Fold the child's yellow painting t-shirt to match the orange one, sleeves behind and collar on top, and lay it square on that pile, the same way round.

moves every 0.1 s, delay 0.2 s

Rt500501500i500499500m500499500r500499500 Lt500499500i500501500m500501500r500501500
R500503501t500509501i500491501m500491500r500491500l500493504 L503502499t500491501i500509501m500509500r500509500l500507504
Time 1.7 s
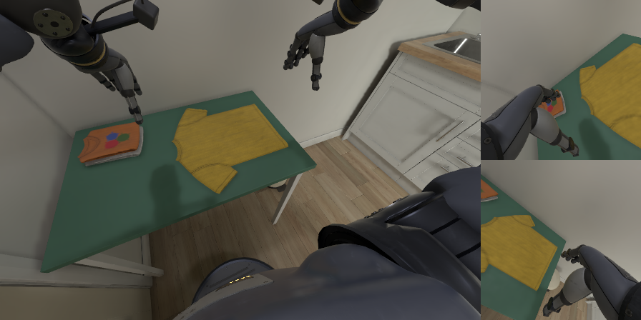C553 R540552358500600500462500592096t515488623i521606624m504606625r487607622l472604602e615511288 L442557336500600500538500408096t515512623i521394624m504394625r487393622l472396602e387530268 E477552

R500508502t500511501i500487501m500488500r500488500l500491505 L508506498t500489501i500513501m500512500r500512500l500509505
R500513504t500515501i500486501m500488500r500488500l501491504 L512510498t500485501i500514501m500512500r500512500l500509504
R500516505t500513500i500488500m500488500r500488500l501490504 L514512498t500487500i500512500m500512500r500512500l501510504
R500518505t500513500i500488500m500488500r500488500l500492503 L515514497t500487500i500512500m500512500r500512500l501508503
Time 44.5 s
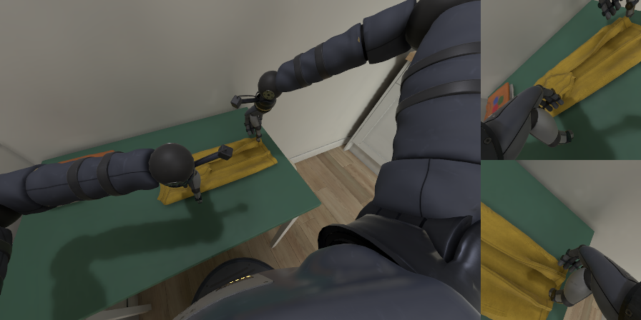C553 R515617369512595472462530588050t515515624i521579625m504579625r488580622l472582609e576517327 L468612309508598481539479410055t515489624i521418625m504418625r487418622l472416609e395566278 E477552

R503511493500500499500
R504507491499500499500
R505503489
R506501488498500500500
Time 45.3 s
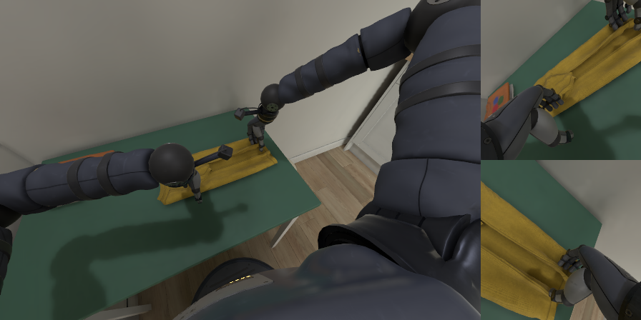C553 R518622361513594470463533587050t515515624i521579625m504579625r488580622l472582609e577517327 L468612309508598481539479410055t515489624i521418625m504418625r487418622l472416609e395566278 E477552

R503504493
R503505494
R503505494
R502504495
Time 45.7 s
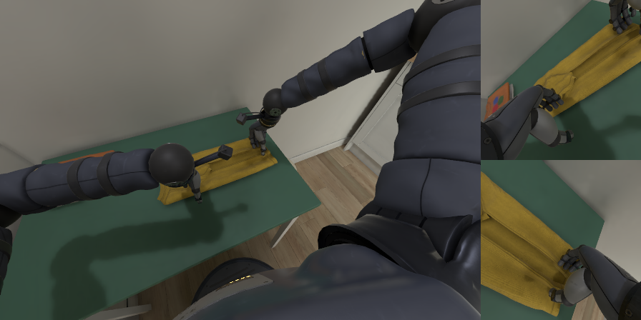C553 R520624358513594469463534587050t515515624i521579625m504579625r488580622l472582609e579518327 L468612309508598481539479410055t515489624i521418625m504418625r487418622l472416609e395566278 E477552

hold
R500501499
hold
hold
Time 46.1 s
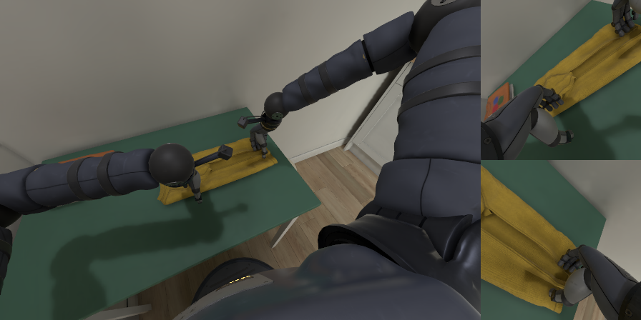C553 R520625357513594469463534587050t515515624i521579625m504579625r488580622l472582609e579518327 L468612309508598481539479410055t515489624i521418625m504418625r487418622l472416609e395566278 E477552

R500500500
hold
R500498500 L500498500
R500492500e499492500 L500492500e500492500
R500485500e499484500 L500484500e500483500
R500478500e500479499 L500478499e500479500
R500474499e502478498 L500475499e500478500
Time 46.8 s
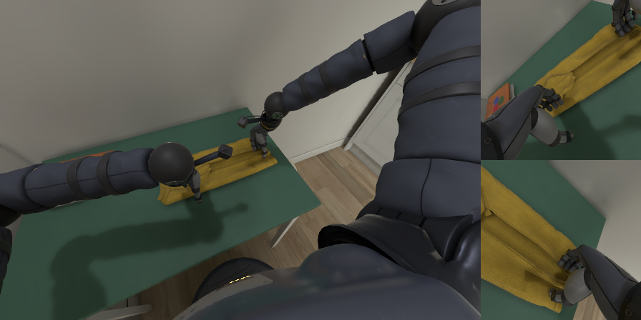C553 R520625357513594469463534586050t515515624i521579625m504579625r488580622l472582609e579516326 L468612309508598481539479410055t515489624i521418625m504418625r487418622l472416609e395564278 E477552

R500475500e502478499 L500476500e500478500
R500478500e500478500 L500478500e500478500
R500480500e499479500 L500479500e500479500
R500481500e499481501 L500481500e500480500
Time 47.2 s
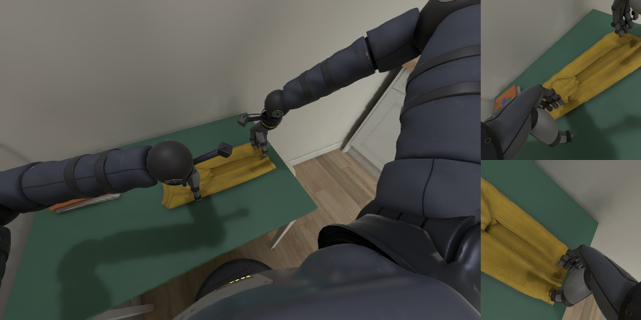C553 R520623357513594469463534587050t515515624i521579625m504579625r488580622l472582609e579516326 L468611309508598481539479410055t515489624i521418625m504418625r487418622l472416609e395564278 E477552

R500480500e500480501 L500480500e500480500
R500480499e499479501 L500480500e500480500
R500485499e497481502 L500484500e500482499
R500493500e498490502 Le500489499
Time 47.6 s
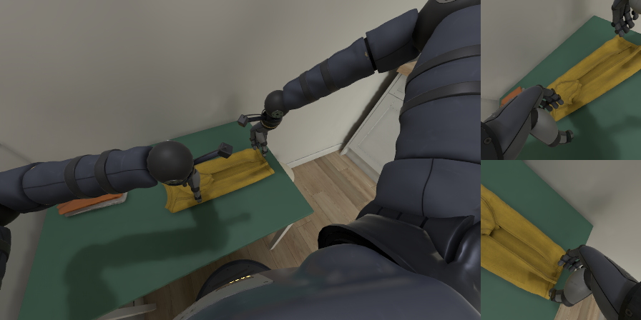C553 R520624357513594469463534587050t515515624i521579625m504579625r488580622l472582609e579516326 L468611309508598481539479410055t515489624i521418625m504418625r487418622l472416609e395564278 E477552

L500499500
L500500500
R500499500
hold
